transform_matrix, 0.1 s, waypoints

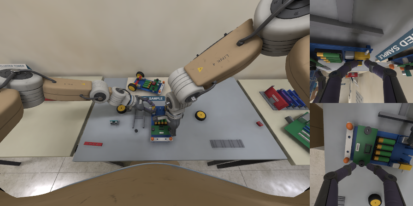R 300 -76 874, 0 0 -100, 99 14 0, 24, tips 0 -21 146, 0 20 147. L 438 8 855, 21 -69 -69, 96 29 1, 13, tips 0 15 146, 0 -15 147. Base. Head 0 54. Camera 92 1 1381, 58 0 -81, 0 -100 0
right matrix: -0.138 0.990 0.003 0.300 0.990 0.138 -0.003 -0.076 -0.003 0.003 -1.000 0.874; gripper: 0.024; thumb: 0.000 -0.021 0.146; index: 0.000 0.020 0.147
left matrix: -0.191 0.958 0.214 0.438 0.659 0.287 -0.695 0.008 -0.727 0.008 -0.687 0.855; gripper: 0.013; thumb: 0.000 0.015 0.146; index: 0.000 -0.015 0.147
base: 0.000 0.000 0.000
head: -0.001 0.948

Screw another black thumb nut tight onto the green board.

right matrix: -0.088 0.996 -0.004 0.300 0.996 0.088 0.005 -0.077 0.005 -0.003 -1.000 0.867; gripper: 0.025; index: 0.000 0.021 0.147
left matrix: -0.199 0.958 0.206 0.436 0.665 0.287 -0.689 0.009 -0.720 0.000 -0.694 0.852; gripper: 0.015; thumb: 0.000 0.017 0.147
head: 0.001 0.948
